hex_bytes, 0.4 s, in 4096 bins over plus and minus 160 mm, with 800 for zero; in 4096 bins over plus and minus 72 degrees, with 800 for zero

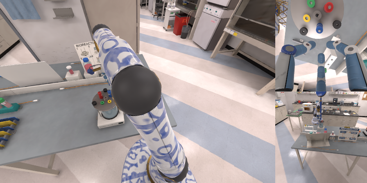R -139 413 440, -1 100 0, -11 0 99, 29, tips 0 -23 146, 19 11 147, -19 12 146. Base. Head -12 48. Camera 690, 0 74 67, 100 0 0

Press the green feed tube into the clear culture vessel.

429AC68C78007F8717C358007F3800800800800800800800800800800800800
